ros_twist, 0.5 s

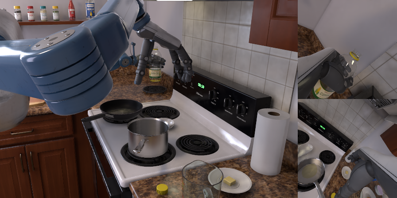R 607 -287 375, 0 0 -100, 100 0 0, 136, tips 21 -16 175, 30 148 177, 6 149 178, -18 150 173, -40 147 146. L 992 564 237, 84 -49 -23, -50 -87 -1, 13, tips 21 -41 173, 29 -79 175, 7 -71 176, -18 -86 172, -39 -103 155. Camera 240 -1120 615, 34 88 -33, 93 -36 0

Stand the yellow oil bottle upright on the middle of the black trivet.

right_twist: {linear: {x: 0.000, y: 0.001, z: 0.000}, angular: {x: 0.00, y: 0.00, z: 0.00}}
right_gripper: {position: 0.136}
right_thumb: {thumb_x: 0.000, thumb_y: 0.000, thumb_z: 0.000}
right_index: {index_x: 0.000, index_y: 0.000, index_z: 0.000}
right_middle: {middle_x: 0.000, middle_y: 0.000, middle_z: 0.000}
right_ring: {ring_x: 0.000, ring_y: 0.000, ring_z: 0.000}
right_little: {little_x: 0.000, little_y: 0.000, little_z: 0.000}
left_twist: {linear: {x: 0.070, y: 0.144, z: -0.081}, angular: {x: 0.01, y: -0.01, z: 0.10}}
left_gripper: {position: 0.000}
left_thumb: {thumb_x: 0.000, thumb_y: 0.000, thumb_z: 0.000}
left_index: {index_x: 0.000, index_y: 0.000, index_z: 0.000}
left_middle: {middle_x: 0.000, middle_y: 0.000, middle_z: 0.000}
left_ring: {ring_x: 0.000, ring_y: 0.000, ring_z: 0.000}
left_little: {little_x: 0.000, little_y: 0.000, little_z: 0.000}
